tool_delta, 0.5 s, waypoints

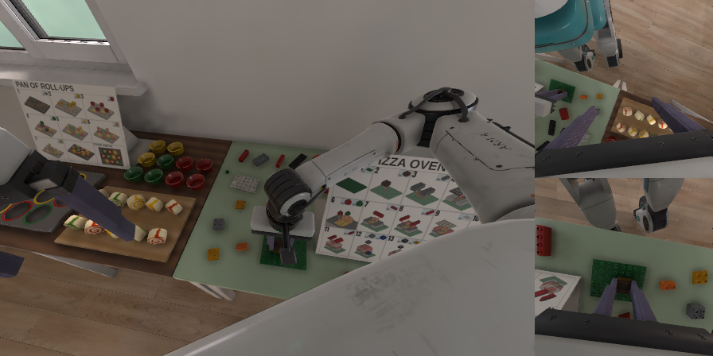R 33 500 174, 0 100 1, -99 0 13, 30. L -271 249 85, 0 100 0, -94 0 -34, 128. Base. Head -20 50. Camera 533, 0 77 64, 100 0 0

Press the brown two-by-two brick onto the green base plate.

R500500512500500500489 L500500500 B500500500 E500500
